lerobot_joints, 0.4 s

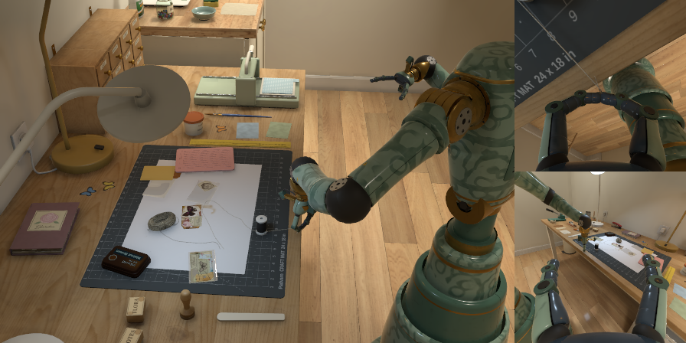R joints 21 27 -6 110 111 -79 23, 355 -65 245, -2 100 -7, 98 3 17, 83, tips 0 -50 96, 0 49 97. L joints -2 71 -21 114 61 -74 129, 271 322 17, -1 0 -100, 15 -99 0, 0, tips 0 5 83, 0 -3 83. Torso joints 359. Camera -513 1136 940, 63 -54 -56, -65 -76 0
{"right_j1.pos": 21.3, "right_j2.pos": 26.6, "right_j3.pos": -5.9, "right_j4.pos": 110.2, "right_j5.pos": 110.8, "right_j6.pos": -79.3, "right_j7.pos": 22.7, "right_grip.pos": 100, "right_thumb_x.pos": 0.0, "right_thumb_y.pos": -49.5, "right_thumb_z.pos": 96.5, "right_index_x.pos": 0.0, "right_index_y.pos": 49.0, "right_index_z.pos": 96.9, "left_j1.pos": -2.0, "left_j2.pos": 71.1, "left_j3.pos": -21.1, "left_j4.pos": 113.6, "left_j5.pos": 60.6, "left_j6.pos": -73.9, "left_j7.pos": 128.7, "left_grip.pos": 0, "left_thumb_x.pos": 0.0, "left_thumb_y.pos": 4.5, "left_thumb_z.pos": 83.5, "left_index_x.pos": 0.0, "left_index_y.pos": -2.9, "left_index_z.pos": 83.4, "t1.pos": 358.8}

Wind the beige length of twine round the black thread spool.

{"right_j1.pos": 21.2, "right_j2.pos": 26.6, "right_j3.pos": -5.8, "right_j4.pos": 110.2, "right_j5.pos": 110.8, "right_j6.pos": -79.3, "right_j7.pos": 22.7, "right_grip.pos": 100, "right_thumb_x.pos": 0.0, "right_thumb_y.pos": -49.5, "right_thumb_z.pos": 96.5, "right_index_x.pos": 0.0, "right_index_y.pos": 49.0, "right_index_z.pos": 96.9, "left_j1.pos": 7.3, "left_j2.pos": 61.2, "left_j3.pos": -22.3, "left_j4.pos": 109.1, "left_j5.pos": 57.2, "left_j6.pos": -83.6, "left_j7.pos": 142.8, "left_grip.pos": 0, "left_thumb_x.pos": 0.0, "left_thumb_y.pos": 3.4, "left_thumb_z.pos": 82.5, "left_index_x.pos": 0.0, "left_index_y.pos": -0.3, "left_index_z.pos": 82.0, "t1.pos": 358.8}
